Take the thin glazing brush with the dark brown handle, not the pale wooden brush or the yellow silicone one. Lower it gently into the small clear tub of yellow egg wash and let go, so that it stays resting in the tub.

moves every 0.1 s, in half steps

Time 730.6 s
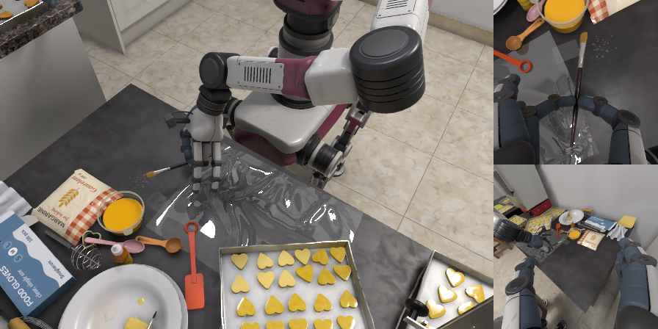C554 R412609445513545412401512491126t500425645i523574647m500574647r477574647e422604571 L468676379464588469453512588002t500512629i523412640m500492631r477412640e553593360

hold
hold
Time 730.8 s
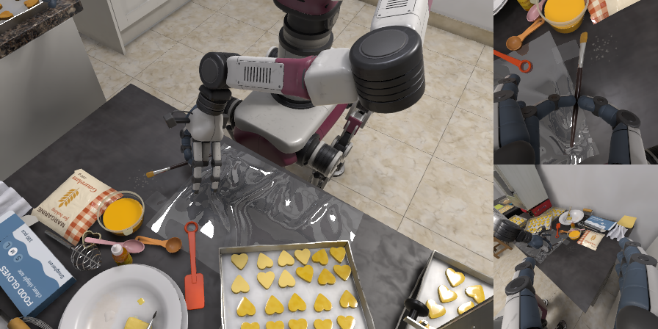C554 R412609445513545412401512491126t500425645i523574647m500574647r477574647e422604571 L468676379464588469453512588002t500512629i523412640m500492631r477412640e553593360

hold
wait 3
L494482492502498499500
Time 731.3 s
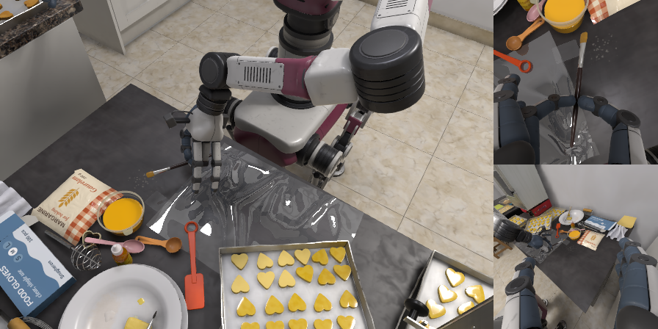C554 R412609445513545412401512491126t500425645i523574647m500574647r477574647e422604571 L468676379464588469453512588002t500512629i523412640m500492631r477412640e553593360

L483460483504494499500
L473442471506492498500
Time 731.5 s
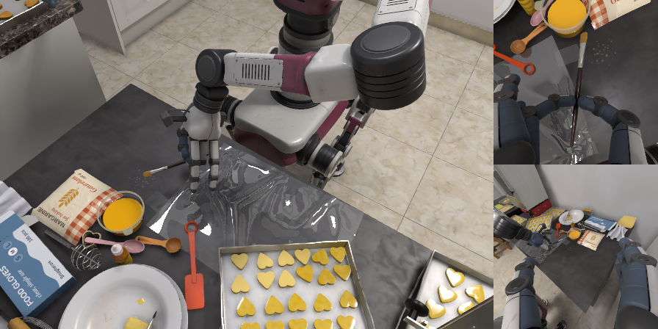C554 R412609445513545412401512491126t500425645i523574647m500574647r477574647e422604571 L467673378464588469452511587002t500512629i523412640m500492631r477412640e552591360

L465436459509492495500
L456444448510490497500
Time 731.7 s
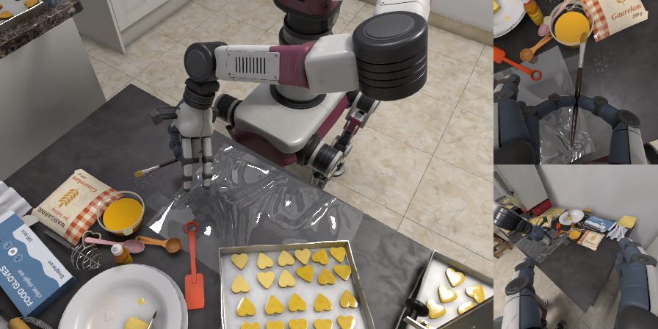C554 R412609445513545412401512491126t500425645i523574647m500574647r477574647e422604571 L464667374466589470450510586002t500512629i523412640m500492631r477412640e552586361

L451458445509490498500
L460474453506492498500e481500508
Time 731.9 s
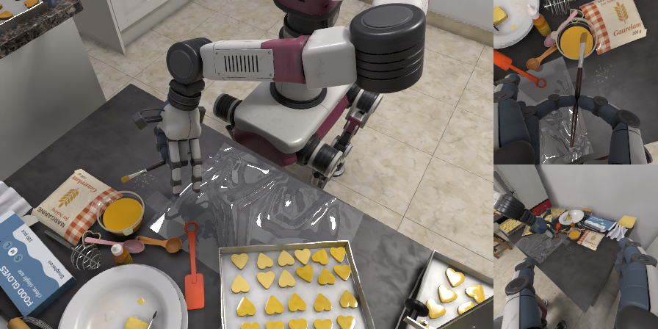C554 R412609445513545412401512491126t500425645i523574647m500574647r477574647e422604571 L458661367469591473446507584002t500512629i523412640m500492631r477412640e549585362

L471484466504494499500
L486492483
